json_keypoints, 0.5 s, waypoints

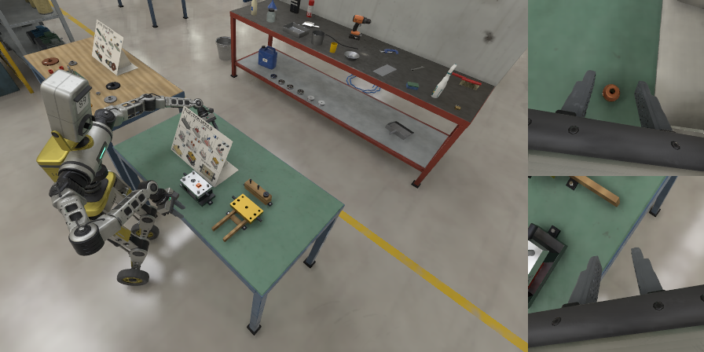R 459 -200 1010, 50 0 -87, 0 -100 0, 38. L 557 463 907, 49 -50 -71, -72 -70 0, 50. Base. Camera 736 -887 2108, 8 63 -77, 100 -5 7
{"right": {"points": [398.7, -200.0, 1113.6, 458.8, -170.8, 1009.7, 458.7, -229.1, 1009.7]}, "left": {"points": [498.3, 523.0, 992.1, 532.0, 438.1, 906.8, 582.3, 487.0, 906.8]}, "base": [0.0, 0.0, 0.000]}

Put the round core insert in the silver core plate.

{"right": {"points": [398.9, -199.8, 1113.5, 458.9, -170.7, 1009.6, 458.9, -228.9, 1009.6]}, "left": {"points": [498.6, 523.9, 965.6, 532.4, 438.9, 880.3, 582.7, 487.8, 880.4]}}
